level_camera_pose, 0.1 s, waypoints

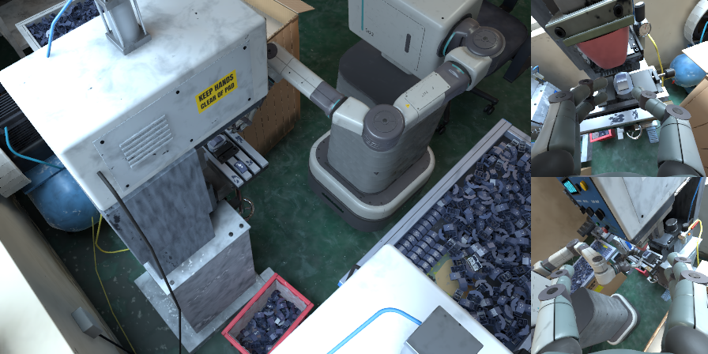R -201 831 1121, 26 47 -84, -90 44 -4, 126, tips 0 -75 146, 12 74 147, -12 74 147. L -141 1166 860, -66 48 -58, -51 29 81, 34, tips 0 26 146, 12 -25 147, -12 -25 147. Camera 2100, -2 87 50, 100 3 0
R450708530526547416410544496126t500500500i500500500m500500500 L465792465434548442449529581034t500500500i500500500m500500500

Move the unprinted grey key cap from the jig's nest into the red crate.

R450707530526546415410544496126 L464792466435547441448529580035
